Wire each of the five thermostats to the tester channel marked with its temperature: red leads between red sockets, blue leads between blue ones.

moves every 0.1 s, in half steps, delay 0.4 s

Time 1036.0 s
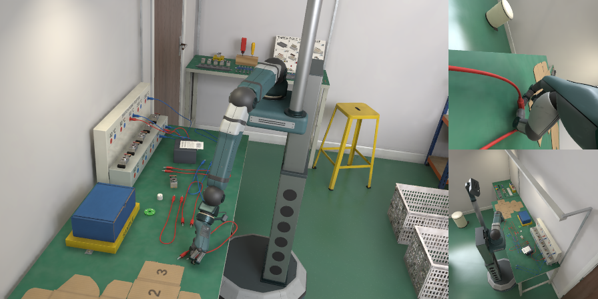C528 R491753521453588494513500401001t518533606i520555610m506544564e528631596

hold
hold
hold
R500516500
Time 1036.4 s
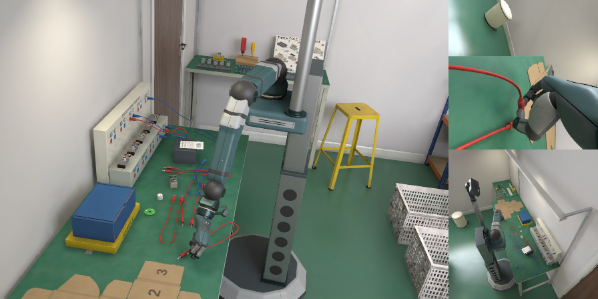C528 R490748521453588494513500401002t518533607i519555610m506545564e528626596

R500530500
R500538500
R500534500
R501524502
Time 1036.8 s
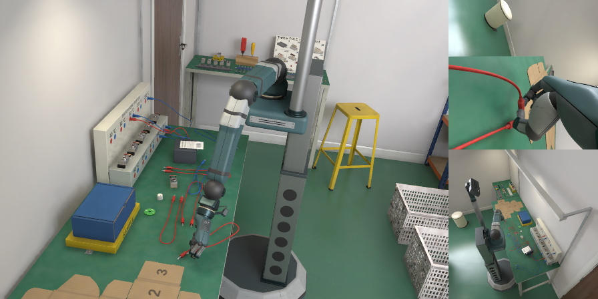C528 R490748521453588494513500401002t518533607i519555610m506544566e528625596

hold
Rt500502498i500494497
Rt500503498i501493497
Ri501495498m500500499
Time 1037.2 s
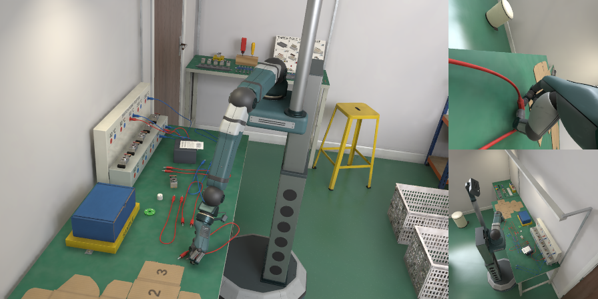C528 R490754521453588494513500401002t518533607i519555609m506544566e528632596

Rt500501499i501498499m500500499
Rt500499500i500501500m500500501
Rt500496500i500503500m500500501
Rt500494500i500505500
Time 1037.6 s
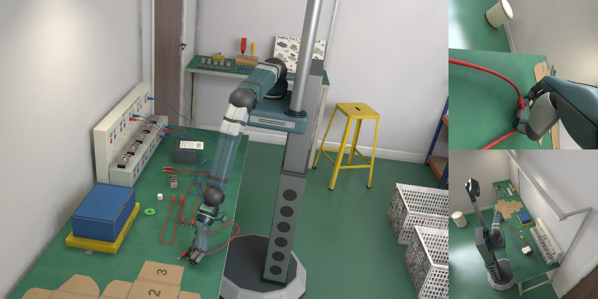C528 R490754521453588494512499401002t518533607i519555609m506544566e528633596

R499506503t500493501i499511500m500500503
Rt499494501i498512501m500500505
Rt500496500i498511501m500500506
R501504502t500497500i498507501m500500505
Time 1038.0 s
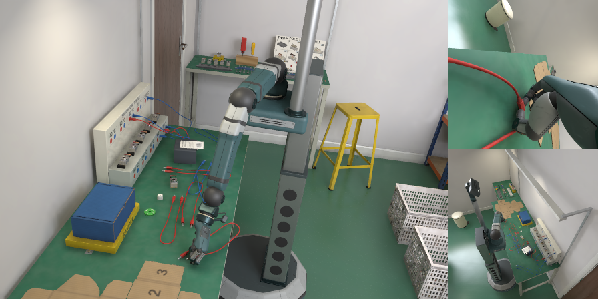C528 R490755521453588494512499401004t518530607i519556608m506544566e528633596

R507504503t500500499i499501501
R517502504500498500500t500503500i500496500m500500501
R523502507500496500500t500506499i501493499m500500497
R523504507t500506499i501493498
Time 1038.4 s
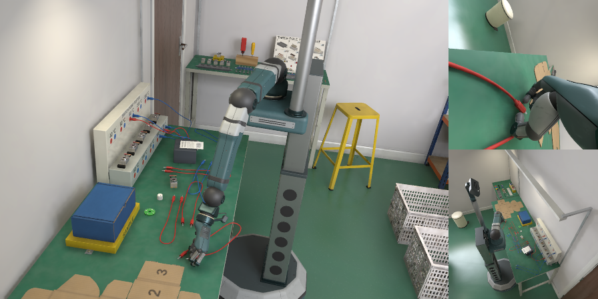C528 R491755521453588494513500401015t517525606i518566607m506544572e528633596

Rt501505499m500500497
R507502503t501504499i501497499m500500497
Ri500498500m500500497
Ri500499500m500500497
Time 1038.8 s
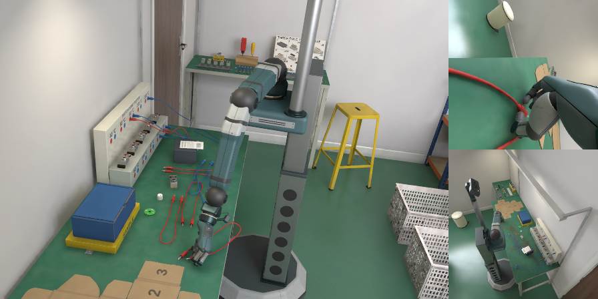C528 R494755522453588493514499401010t517528606i518562607m506543572e529632596

Rt500498501i499501502m500500497
Rt500499501i500500501m500501499
Rt500503499i500496499m500500501
Rt501510496i502491496m500500501
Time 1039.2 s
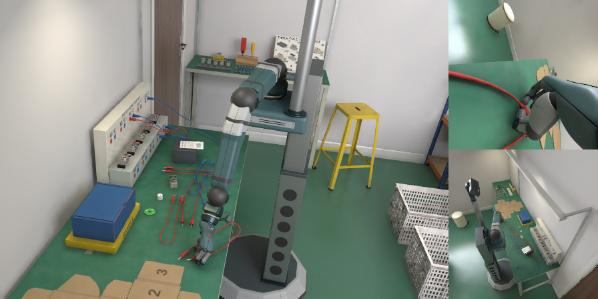C528 R495755522454588493514499401004t518533605i519559606m506544568e530631596

Rt502514494i503487494m500500499
R498500501m500500497
R499498503t501513495i501487494
R500494504m500501498
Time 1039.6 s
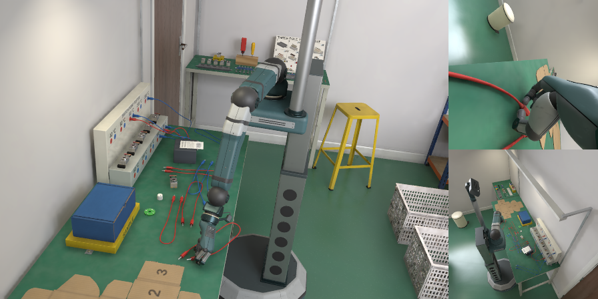C528 R495755522454588493514499401003t518533605i519558606m506544567e530631596

R499484503t502513494i497487493m500501498
R497474499t503511494i501487492
R497470499t502507497i501491495
R500472500t502504498i500494496
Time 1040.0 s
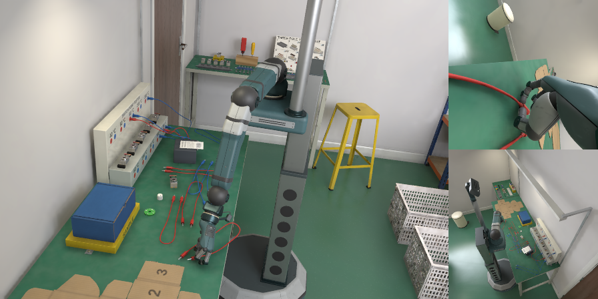C528 R495754522454588493514499401000t517536605i522557607m507544564e530631596

R500480500
hold
hold
hold
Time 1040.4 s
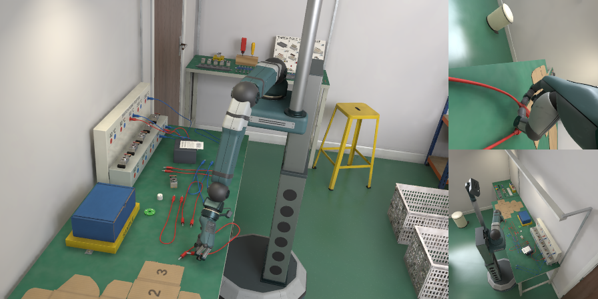C528 R495749522454588493514499401001t518535606i519557608m506545563e530626595

R498480501t500509496i502491495
R495460503501500502500t500511494i502489493
R493440504503498501500t501513494i503487493
R493428504504498502500
